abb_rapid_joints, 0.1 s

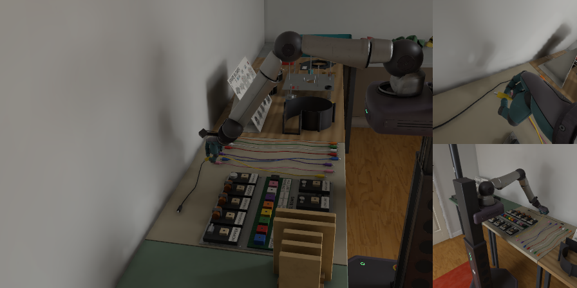R joints -3 83 2 63 89 -30 -36, 728 -35 61, 23 6 -97, 55 -83 8, 1, tips 18 34 106, 18 58 108, 6 44 64, -10 42 57, -22 41 52. Torso joints 864. Base. Camera 279 1360 885, 25 -85 -46, -97 -25 -6
MoveAbsJ [-3.0,83.3,1.7,62.5,89.3,-30.1,-35.9], vmax, fine, tool0;
g_MoveTo 1.4;
Set_thumb [17.6,34.3,105.6];
Set_index [18.4,57.6,107.7];
Set_middle [6.5,43.7,63.7];
Set_ring [-9.7,41.8,56.6];
Set_little [-21.6,40.7,51.6];
Set_torso [863.8];
Set_base [0.0,0.0,0.0];

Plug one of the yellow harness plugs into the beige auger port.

MoveAbsJ [-3.7,83.6,-1.8,58.1,80.4,-21.1,-52.6], vmax, fine, tool0;
g_MoveTo 0.0;
Set_thumb [17.7,40.1,102.7];
Set_index [19.5,50.3,104.0];
Set_middle [6.5,44.7,62.7];
Set_ring [-10.7,42.8,55.6];
Set_little [-21.3,40.9,51.2];
Set_base [-0.2,0.0,0.0];
